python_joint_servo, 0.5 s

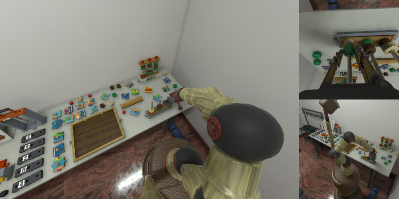R joints 14 -32 68 103 34 24 -62, 481 -49 89, 40 13 -91, -32 95 0, 42. Torso joints 86. Base. Head -9 56. Camera 44 179 825, 55 -9 -83, -16 -99 0
arm.servo_j([0.248, -0.566, 1.188, 1.792, 0.589, 0.421, -1.077])
arm.gripper.move(0.042)
torso.move(0.086)
base.move(0.000, 0.000, 0.000)
head.move(-0.159, 0.977)

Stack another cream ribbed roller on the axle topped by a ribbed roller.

arm.servo_j([0.245, -0.566, 1.205, 1.787, 0.604, 0.408, -1.091])
arm.gripper.move(0.060)
